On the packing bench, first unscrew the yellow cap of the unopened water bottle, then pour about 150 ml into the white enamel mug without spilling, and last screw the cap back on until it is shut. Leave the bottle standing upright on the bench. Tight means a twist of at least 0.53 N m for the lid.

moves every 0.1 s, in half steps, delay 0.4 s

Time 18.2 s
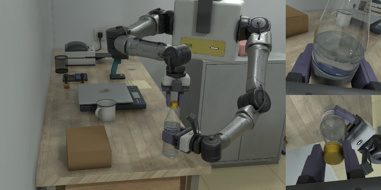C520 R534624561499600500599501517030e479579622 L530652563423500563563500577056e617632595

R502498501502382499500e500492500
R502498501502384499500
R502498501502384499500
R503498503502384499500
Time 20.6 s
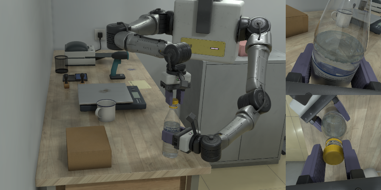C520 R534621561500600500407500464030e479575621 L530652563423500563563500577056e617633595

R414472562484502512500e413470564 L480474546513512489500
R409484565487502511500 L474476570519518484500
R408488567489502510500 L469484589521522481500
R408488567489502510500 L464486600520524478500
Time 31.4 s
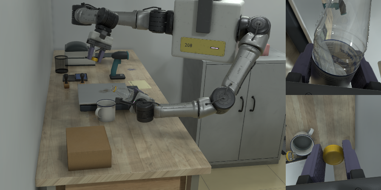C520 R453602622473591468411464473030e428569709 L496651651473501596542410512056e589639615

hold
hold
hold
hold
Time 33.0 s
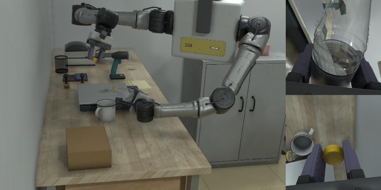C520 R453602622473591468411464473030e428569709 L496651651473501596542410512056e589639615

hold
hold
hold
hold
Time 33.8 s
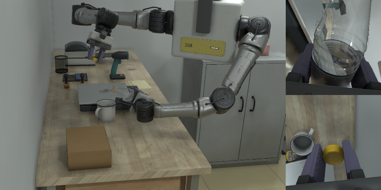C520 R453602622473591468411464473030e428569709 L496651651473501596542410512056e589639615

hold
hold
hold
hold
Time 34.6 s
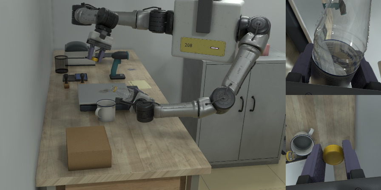C520 R453602622473591468411464473030e428569709 L496651651473501596542410512056e589639615

hold
hold
hold
hold
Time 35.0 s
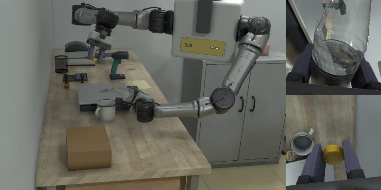C520 R453602622473591468411464473030e428569709 L496651651473501596542410512056e589639615

hold
hold
hold
hold
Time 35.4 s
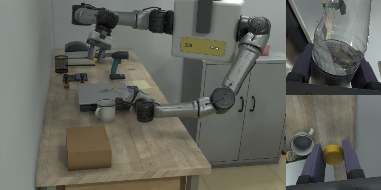C520 R453602622473591468411464473030e428569709 L496651651473501596542410512056e589639615

hold
hold
hold
hold
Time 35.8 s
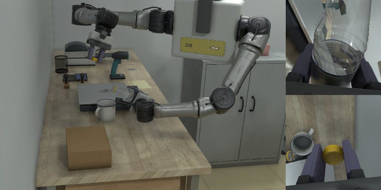C520 R453602622473591468411464473030e428569709 L496651651473501596542410512056e589639615

hold
hold
hold
hold
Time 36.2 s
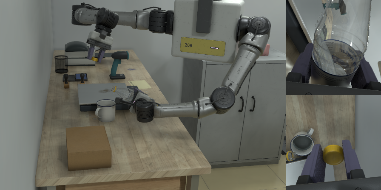C520 R453602622473591468411464473030e428569709 L496651651473501596542410512056e589639615

hold
hold
hold
hold
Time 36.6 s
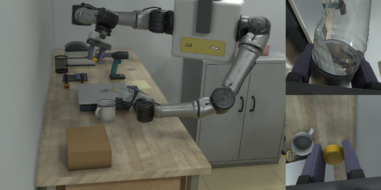C520 R453602622473591468411464473030e428569709 L496651651473501596542410512056e589639615

hold
hold
hold
hold
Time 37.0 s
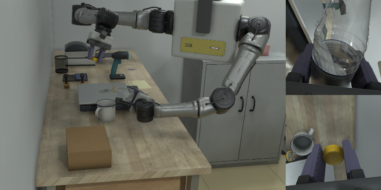C520 R453602622473591468411464473030e428569709 L496651651473501596542410512056e589639615

hold
hold
hold
hold
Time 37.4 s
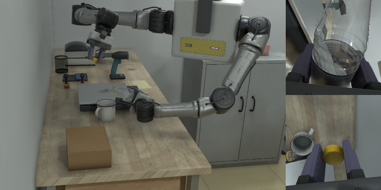C520 R453602622473591468411464473030e428569709 L496651651473501596542410512056e589639615

hold
hold
hold
hold
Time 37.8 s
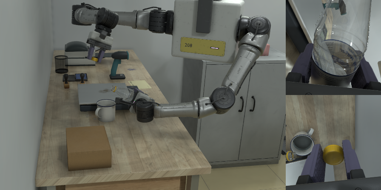C520 R453602622473591468411464473030e428569709 L496651651473501596542410512056e589639615

hold
hold
hold
hold
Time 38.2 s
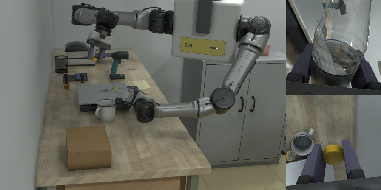C520 R453602622473591468411464473030e428569709 L496651651473501596542410512056e589639615

hold
hold
hold
hold
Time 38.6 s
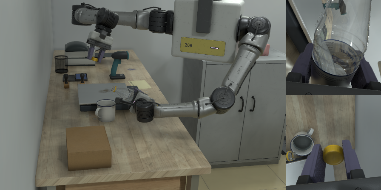C520 R453602622473591468411464473030e428569709 L496651651473501596542410512056e589639615

hold
L502498501504500491500
L506498502507500481500
L508500502508500469500
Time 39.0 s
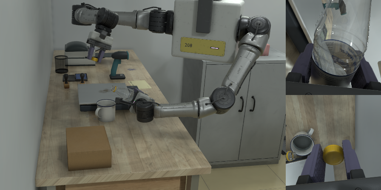C520 R453602622473591468411464473030e428569709 L496651651473501596542410512056e589639615

L506498502510500463500
L504494501510500461500
L502490501511500464500
L500490500507500473500
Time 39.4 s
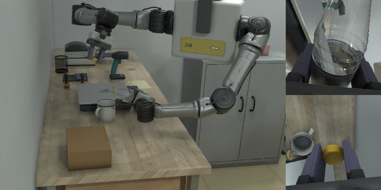C520 R453602622473591468411464473030e428569709 L497651652474500596534407509056e589639615

L498492499504500485500
L498492499503500488500
L498492499503500488500
L498492499503500490500
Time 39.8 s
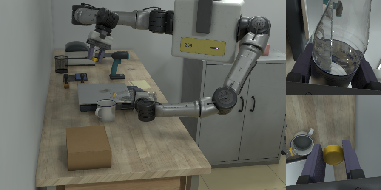C520 R453602622473591468411464473030e428569709 L498650652474500596509400503056e590638613

L499494498
L500496500501500496500
L500498500500500500500
L502506501497500512500
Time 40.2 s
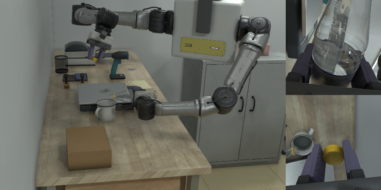C520 R453602622473591468411464473030e428569709 L497648652474501596500400501056e590637612

L502516501493500525500
L502516501492500531500
L500512500492500531500
L498506499491500533500
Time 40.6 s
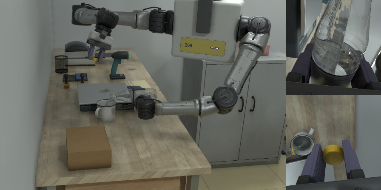C520 R453602622473591468411464473030e428569709 L497648652474501596499400500056e590636611

L494502498491500533500
L492498498491500533500
L490498497492500529500
L494500498495500519500
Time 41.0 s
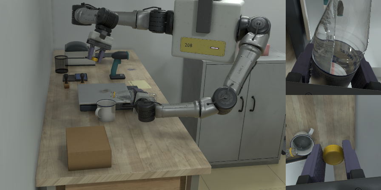C520 R453602622473591468411464473030e428569709 L498651652473500596520402506056e590638613

hold
hold
hold
hold
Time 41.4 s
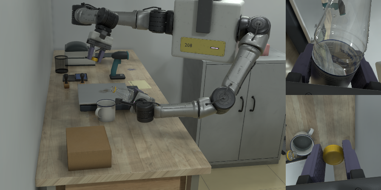C520 R453602622473591468411464473030e428569709 L496651651473500596541410511056e589639615

hold
hold
hold
hold
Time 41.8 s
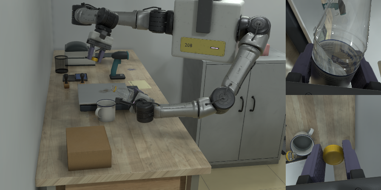C520 R453602622473591468411464473030e428569709 L496651651474500596543410512056e588639616

hold
hold
hold
hold
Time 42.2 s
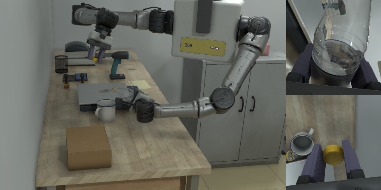C520 R453602622473591468411464473030e428569709 L496651651473500596543410512056e589639616

hold
hold
hold
hold
